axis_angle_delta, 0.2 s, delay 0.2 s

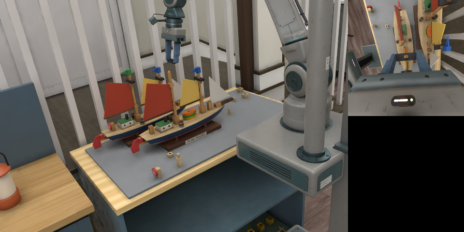R 538 194 354, 2 20 -98, 100 -6 0, 51. Base. Camera -566 868 703, 78 -46 -42, -55 -82 -13

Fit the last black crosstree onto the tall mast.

position: -1.4 2.9 -1.2; rotation: 0.17 0.04 0.98 2.9; gripper: 4.1
base: 0.0 0.0 0.0
